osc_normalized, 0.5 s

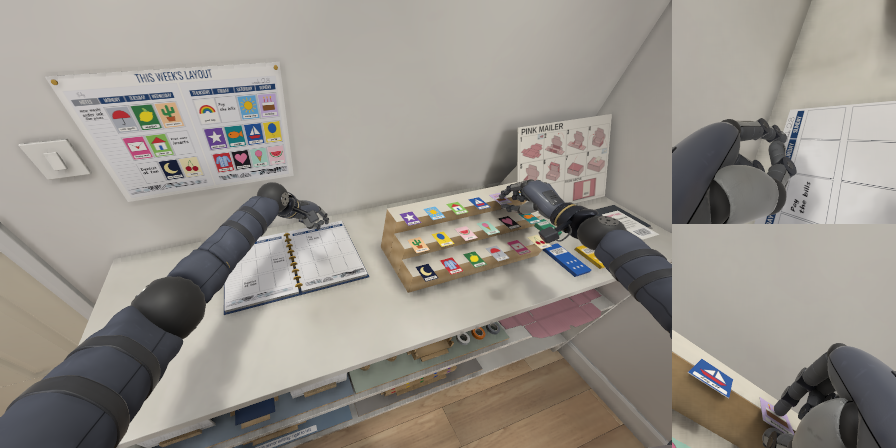R 641 -570 162, 70 10 -71, 70 10 71, 4, tips 15 33 124, 16 61 125, 6 43 75, -10 40 66, -22 39 60. L 720 -29 47, 2 -2 -100, -74 67 -3, 0, tips 33 -78 95, 29 -110 122, 6 -41 64, -10 -37 59, -22 -38 54. Base. Head -9 42. Camera 133 -13 606, 73 -11 -67, -15 -99 0

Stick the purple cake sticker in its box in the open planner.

[-0.021, -0.004, 0.006, 0.000, 0.000, 0.000, 1.00, -0.004, 0.041, 0.001, 0.001, -0.045, 0.002, 0.000, 0.000, 0.000, 0.000, 0.000, 0.000, 0.000, 0.000, 0.000, 0.000, 0.000, 0.000, 0.000, 0.000, 0.000, 1.00, 0.000, 0.000, 0.000, 0.000, 0.000, 0.000, 0.000, 0.000, 0.000, 0.000, 0.000, 0.000, 0.000, 0.000, 0.000, 0.000, 0.000, 0.000, 0.000, 0.000]
